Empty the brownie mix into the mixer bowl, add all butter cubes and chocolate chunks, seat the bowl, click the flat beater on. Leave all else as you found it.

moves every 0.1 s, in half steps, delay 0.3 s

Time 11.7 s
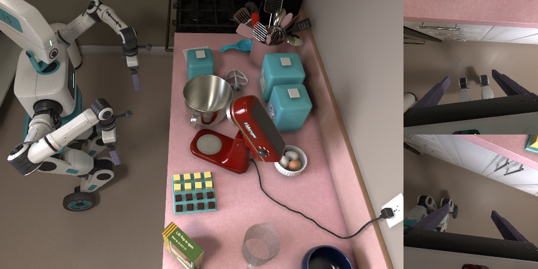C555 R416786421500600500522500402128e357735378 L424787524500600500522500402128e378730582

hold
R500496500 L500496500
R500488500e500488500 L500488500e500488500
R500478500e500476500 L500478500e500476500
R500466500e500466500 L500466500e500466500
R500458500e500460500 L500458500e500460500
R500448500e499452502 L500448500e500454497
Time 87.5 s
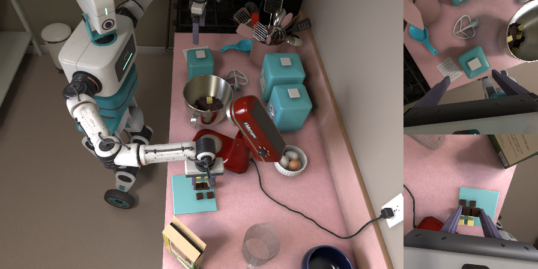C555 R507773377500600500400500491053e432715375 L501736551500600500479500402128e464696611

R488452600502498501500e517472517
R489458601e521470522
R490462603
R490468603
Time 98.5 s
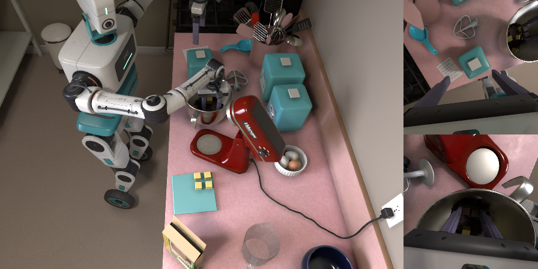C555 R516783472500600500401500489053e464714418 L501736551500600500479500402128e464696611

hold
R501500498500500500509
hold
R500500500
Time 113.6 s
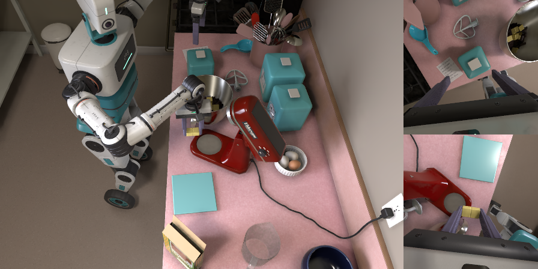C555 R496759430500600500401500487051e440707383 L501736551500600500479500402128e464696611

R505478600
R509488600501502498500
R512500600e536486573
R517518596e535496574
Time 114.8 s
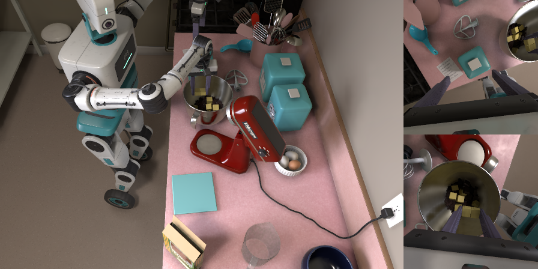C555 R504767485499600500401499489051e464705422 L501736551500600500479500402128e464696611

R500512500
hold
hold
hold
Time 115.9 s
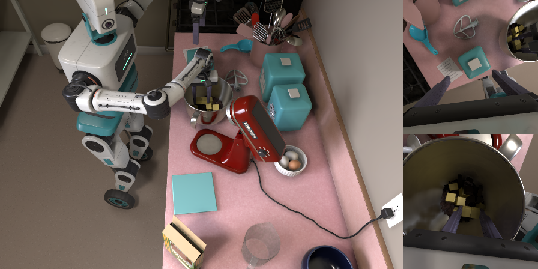C555 R506781486500600500401500489051e465713423 L501736551500600500479500402128e464696611

hold
hold
hold
R500494500
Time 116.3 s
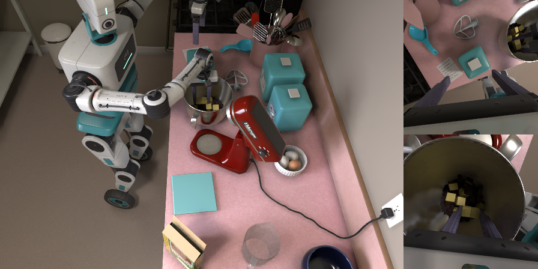C555 R506781486500600500401500489051e465713423 L501736551500600500479500402128e464696611

R500472500e498478503
R498444499500498500485
R495420494498490499500
R489408485500482497500
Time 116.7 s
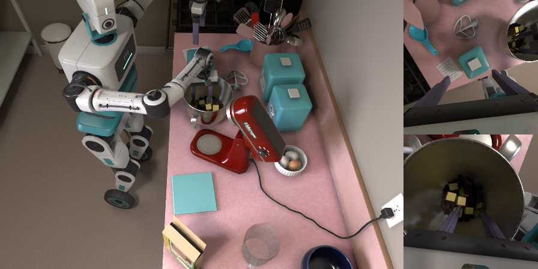C555 R506780486500600500401500489060e465712423 L501736551500600500479500402128e464696611

R477414471501472496500
R463430456502466494500
R450452442502464494500
R445470436502464497500e461492418
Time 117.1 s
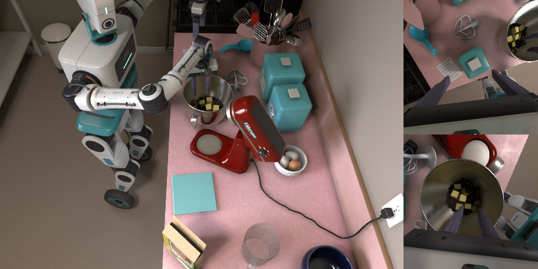C555 R504762484502600500402502480045e463704422 L501737552500600500479500402128e464696611

R450488442501470498500e462498429
R463500456501478498500
R481504479
R495502494
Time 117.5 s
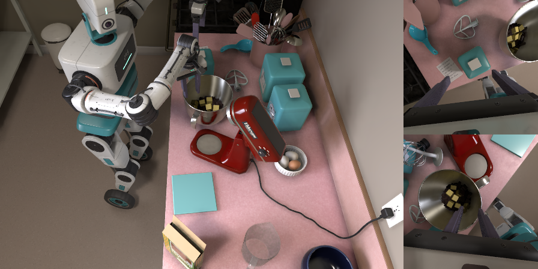C555 R493753472506600503411507455045e456700406 L501737551500600500479500402128e464696611

R500502500499500502500
hold
R500500500
hold
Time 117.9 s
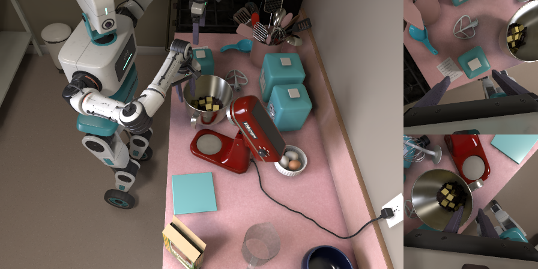C555 R490753468507600504415508448045e452701399 L501736551500600500479500402128e464696611

hold
R502534501500500500495
R505568503500500500481
R507584505
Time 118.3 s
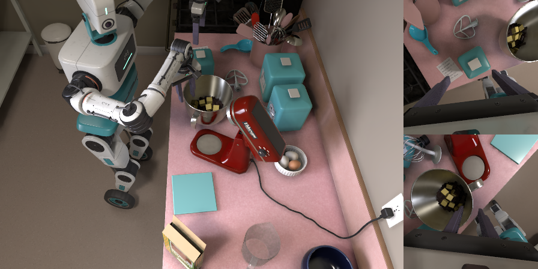C555 R490753468507600504415508448045e452701399 L501736551500600500479500402128e464696611

R505584503
R503576502
R503562502e504524498
R503536502
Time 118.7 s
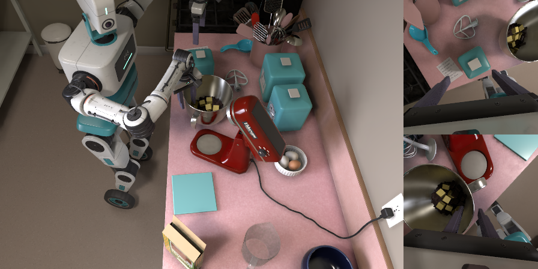C555 R491767468506600504415507448037e454707399 L501736551500600500479500402128e464696611

hold
R500500500
R500498500500500500474
hold
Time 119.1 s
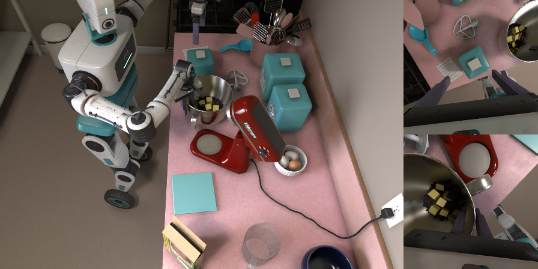C555 R491778469506600504415507448026e455712398 L501736551500600500479500402128e464696611

hold
hold
hold
hold
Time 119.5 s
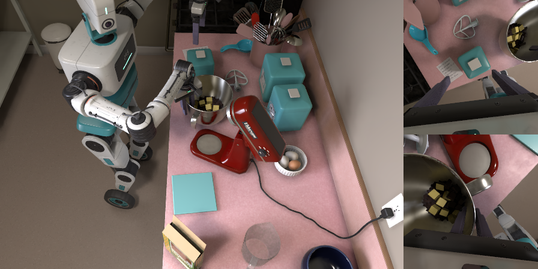C555 R491778469506600504415507448026e455712398 L501736551500600500479500402128e464696611

R500496500
R500480500
R500460500
R501444491
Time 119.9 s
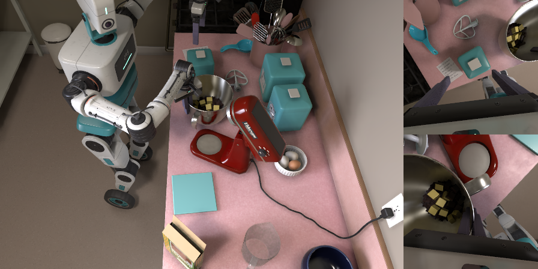C555 R491778469506600504414507449006e455712398 L501736551500600500479500402128e464696611

R506440477
R507448449507502487500
R504470429
R505486420
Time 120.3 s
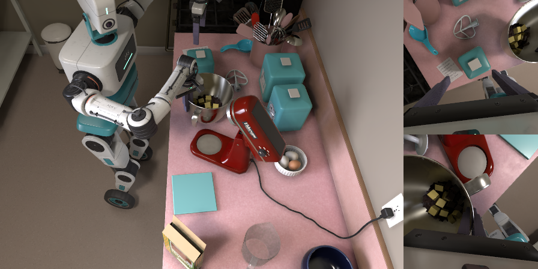C555 R491772467502600501415502448006e455710400 L501737552500600500479500402128e464696611

R504494422
R503492424e445506443
R503490424e444504448
R504490429e448510453
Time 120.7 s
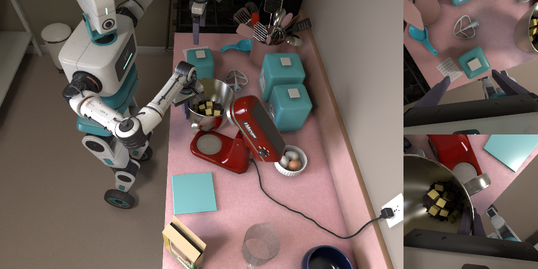C555 R491768451503600502415503448006e448709390 L501736551500600500479500402128e464696611

R507492439e453512459
R508496451e464506472
R511496461e469504478
R512498467e471506479
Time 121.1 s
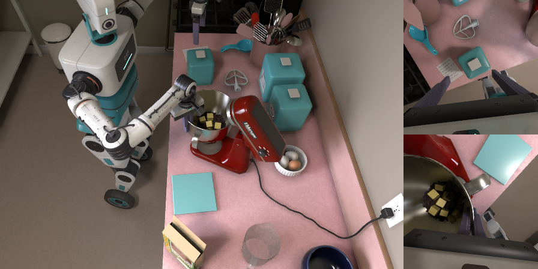C555 R492768435503600502415504448006e439711381 L501736551500600500479500402128e464696611

R512498469e472506480
R508494481507500487500
hold
R499490504505500489500
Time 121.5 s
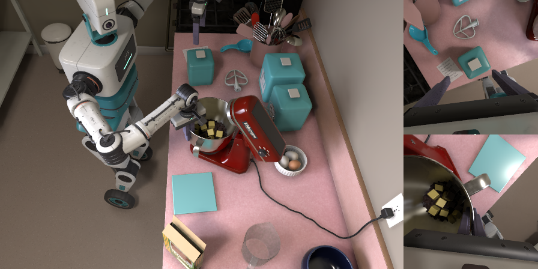C555 R494770426503600502415503448006e435712377 L501737551500600500479500402128e464696611

R499490504507500490500
hold
R503490502507500490500
R503490502505500489500
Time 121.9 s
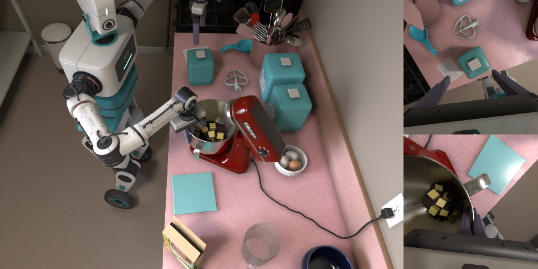C555 R494770424505600502415506448006e432713376 L501737551500600500479500402128e464696611

hold
hold
hold
hold
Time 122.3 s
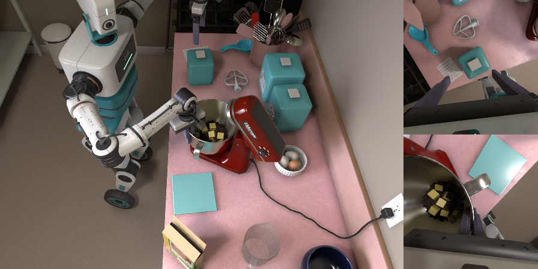C555 R494770424506600504415507448006e432713375 L501737551500600500479500402128e464696611

R501488506
hold
R502488504
hold
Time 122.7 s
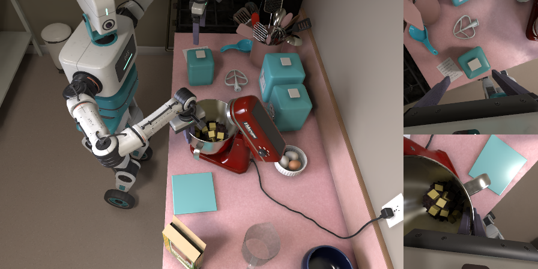C555 R494770424506600504415507448006e432713375 L501737551500600500479500402128e464696611

hold
hold
hold
hold
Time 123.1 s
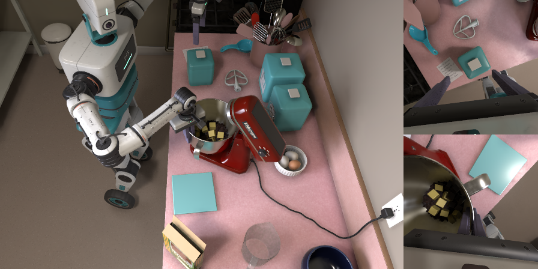C555 R494770424506600504415507448006e432713375 L501737551500600500479500402128e464696611

hold
hold
hold
hold
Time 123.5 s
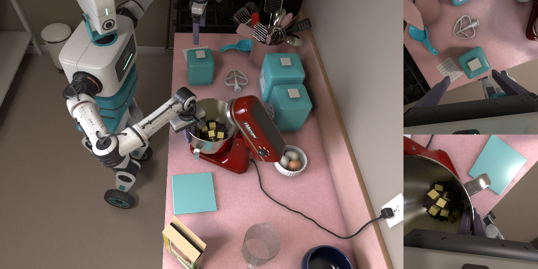C555 R494770424506600504415507448006e432713375 L501737551500600500479500402128e464696611

hold
hold
hold
hold
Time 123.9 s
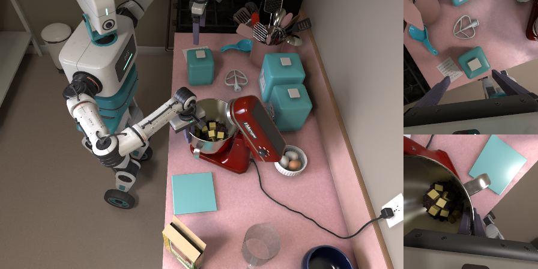C555 R494770424506600504415507448006e432713375 L501737551500600500479500402128e464696611

hold
hold
hold
hold
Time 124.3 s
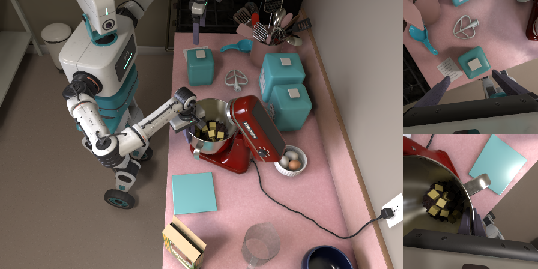C555 R494770424506600504415507448006e432713375 L501737551500600500479500402128e464696611

hold
hold
hold
hold
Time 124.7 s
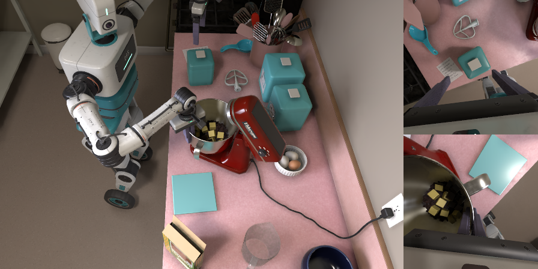C555 R494770424506600504415507448006e432713375 L501737551500600500479500402128e464696611

hold
hold
hold
hold
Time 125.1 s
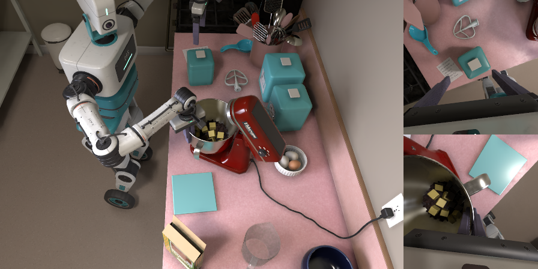C555 R494770424506600504415507448006e432713375 L501737551500600500479500402128e464696611

hold
hold
hold
hold
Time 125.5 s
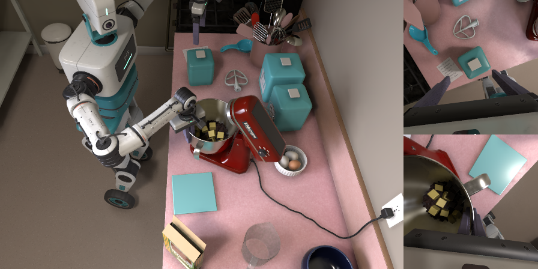C555 R494770424506600504415507448006e432713375 L501737551500600500479500402128e464696611

hold
hold
hold
hold
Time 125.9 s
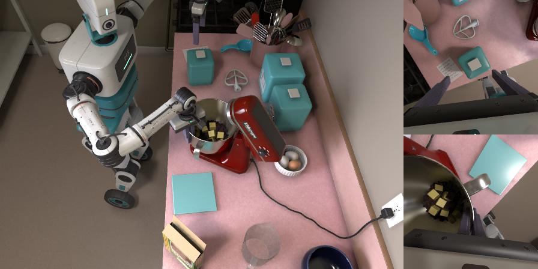C555 R494770424506600504415507448006e432713375 L501737551500600500479500402128e464696611

hold
hold
hold
hold
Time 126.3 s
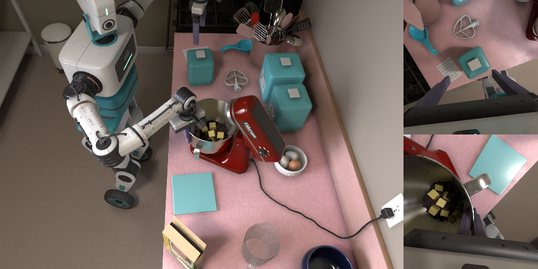C555 R494770424506600504415507448006e432713375 L501737551500600500479500402128e464696611

hold
hold
hold
hold
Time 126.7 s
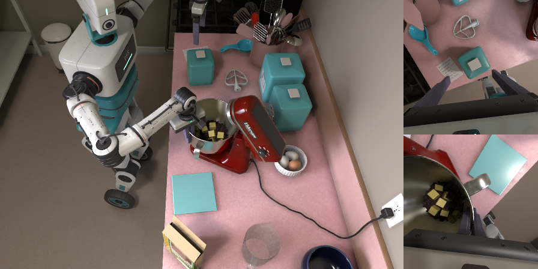C555 R494770424506600504415507448006e432713375 L501737551500600500479500402128e464696611

hold
hold
hold
hold
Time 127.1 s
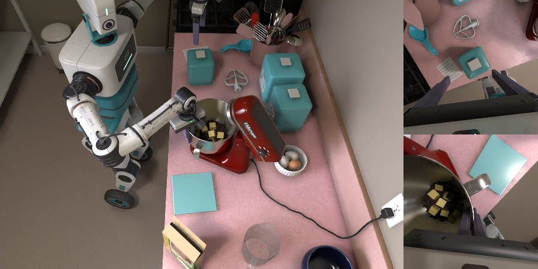C555 R494770424506600504415507448006e432713375 L501737551500600500479500402128e464696611

hold
hold
hold
hold
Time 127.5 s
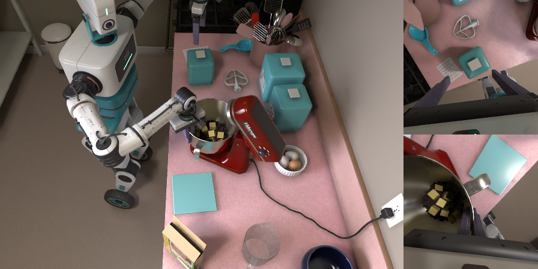C555 R494770424506600504415507448006e432713375 L501737551500600500479500402128e464696611

hold
hold
hold
hold
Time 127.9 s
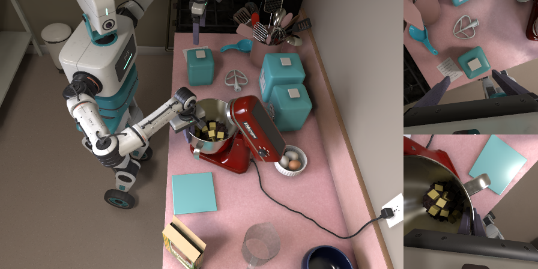C555 R494770424506600504415507448006e432713375 L501737551500600500479500402128e464696611

hold
hold
hold
hold
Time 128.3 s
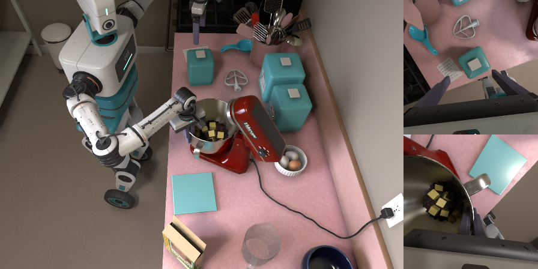C555 R494770424506600504415507448006e432713375 L501737551500600500479500402128e464696611

R502496501507502490500
R501502498
R500506497
R500506500
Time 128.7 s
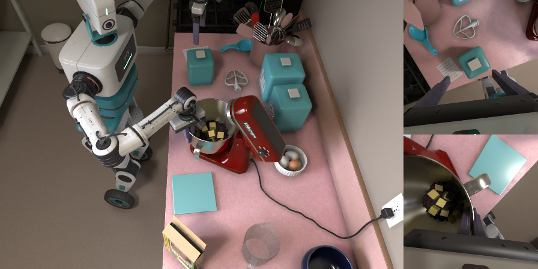C555 R494770424506600504415507448006e432713375 L501737551500600500479500402128e464696611

R502504501
R503502502
R500498503
hold
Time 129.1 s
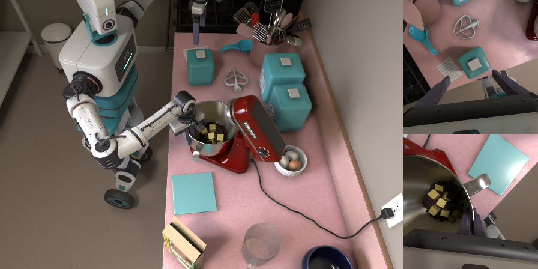C555 R494773424507600504414508449006e431715374 L501737551500600500479500402128e464696611

hold
hold
hold
hold
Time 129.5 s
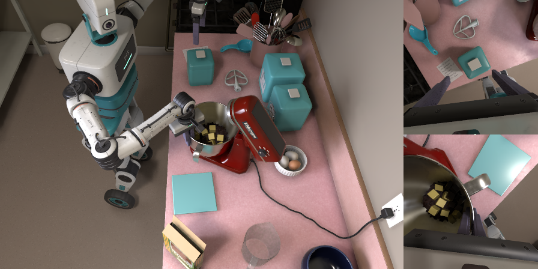C555 R494774424507600504414509449006e431715374 L501737551500600500479500402128e464696611

hold
hold
hold
hold
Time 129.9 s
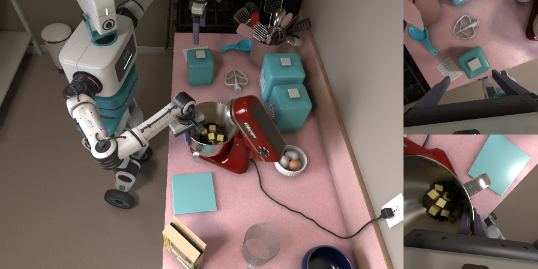C555 R494774424507600504414509449006e431715374 L501737551500600500479500402128e464696611

hold
hold
hold
hold
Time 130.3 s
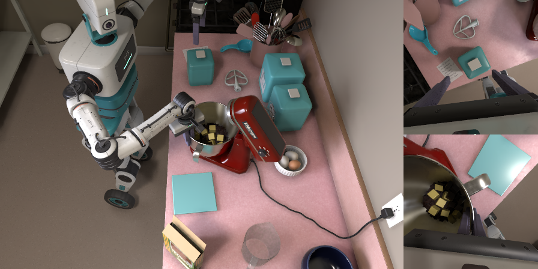C555 R494774424507600504414509449006e431715374 L501737551500600500479500402128e464696611

hold
hold
hold
hold
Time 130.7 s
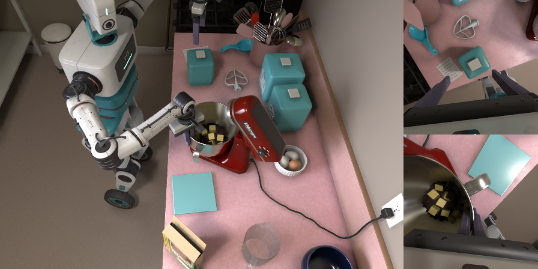C555 R494774424507600504414509449006e431715374 L501737551500600500479500402128e464696611

hold
hold
hold
hold
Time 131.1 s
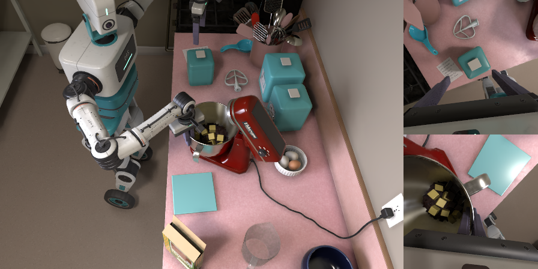C555 R494774424507600504414509449006e431715374 L501737551500600500479500402128e464696611

hold
hold
hold
hold
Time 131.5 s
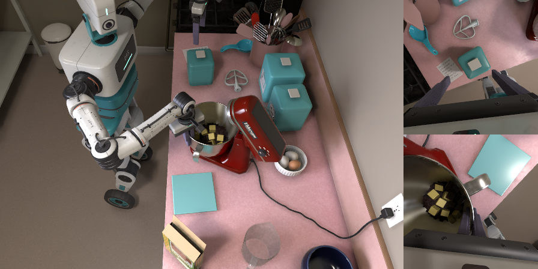C555 R494774424507600504414509449006e431715374 L501737551500600500479500402128e464696611

hold
hold
hold
hold
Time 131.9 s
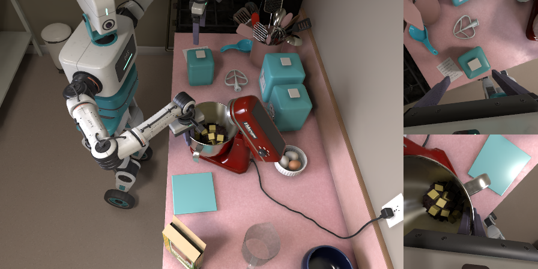C555 R494774424507600504414509449006e431715374 L501737551500600500479500402128e464696611

hold
hold
hold
hold
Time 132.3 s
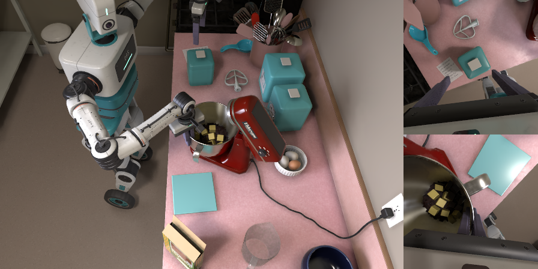C555 R494774424507600504414509449006e431715374 L501737551500600500479500402128e464696611

hold
hold
hold
hold
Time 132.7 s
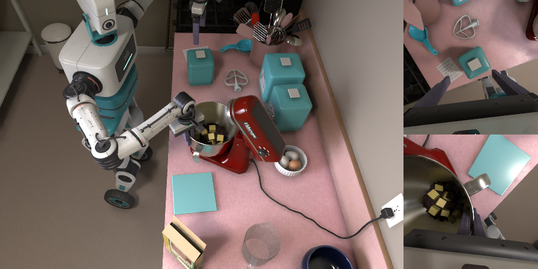C555 R494774424507600504414508449006e431715374 L501737551500600500479500402128e464696611

hold
hold
hold
hold
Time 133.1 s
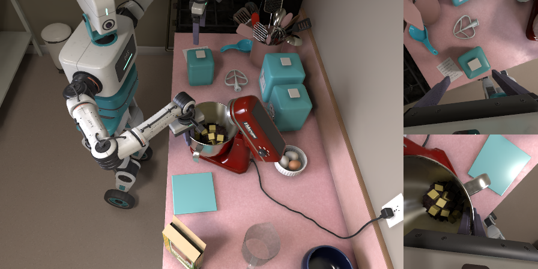C555 R494774424507600504414508449006e431715374 L501737551500600500479500402128e464696611

hold
hold
hold
hold
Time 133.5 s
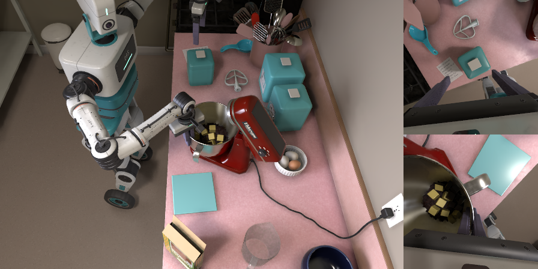C555 R494774424507600504414508449006e431715374 L501737551500600500479500402128e464696611

hold
hold
hold
hold
